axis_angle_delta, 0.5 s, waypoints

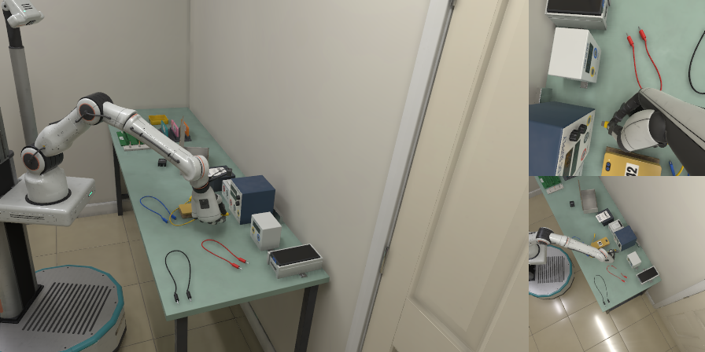R 771 -41 66, 18 81 -55, 14 -58 -80, 0, tips 37 76 168, 32 97 182, 9 62 105, -14 57 94, -30 55 84. Base. Camera 886 -1509 962, 3 90 -44, 100 1 9

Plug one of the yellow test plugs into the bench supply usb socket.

position: 2.6 1.2 -0.6; rotation: -0.57 -0.21 0.80 5.1; thumb: 0.1 1.2 -0.7; index: -0.1 -1.6 -0.3; middle: 0.0 0.0 0.0; ring: 0.0 0.0 0.0; little: 0.0 0.0 0.0
base: 0.0 0.0 0.0
